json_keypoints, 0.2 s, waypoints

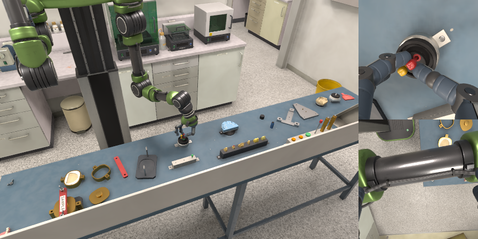R 277 -198 1552, 0 0 -100, 100 0 0, 126, tips 0 -75 146, 12 74 147, -12 74 147. L 427 379 929, -11 -17 -98, 66 72 -20, 14, tips 0 2 142, 12 -17 149, -12 -41 147. Base. Camera 1337 4 1853, -72 27 -64, 36 93 -1
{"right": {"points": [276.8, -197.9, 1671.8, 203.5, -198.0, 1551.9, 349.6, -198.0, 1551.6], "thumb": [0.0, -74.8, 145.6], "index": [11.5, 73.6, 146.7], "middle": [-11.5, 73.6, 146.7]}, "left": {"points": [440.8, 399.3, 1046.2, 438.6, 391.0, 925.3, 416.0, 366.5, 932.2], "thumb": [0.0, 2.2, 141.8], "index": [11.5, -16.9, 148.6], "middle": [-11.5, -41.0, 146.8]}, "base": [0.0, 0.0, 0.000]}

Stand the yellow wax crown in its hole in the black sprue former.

{"right": {"points": [277.2, -197.5, 1671.7, 203.9, -197.8, 1551.9, 350.0, -197.9, 1551.5]}, "left": {"points": [449.8, 405.1, 1042.4, 435.1, 387.1, 924.3, 421.9, 372.6, 929.9], "thumb": [0.0, -7.0, 137.1], "index": [11.5, 0.3, 141.6], "middle": [-11.5, -41.4, 146.8]}}
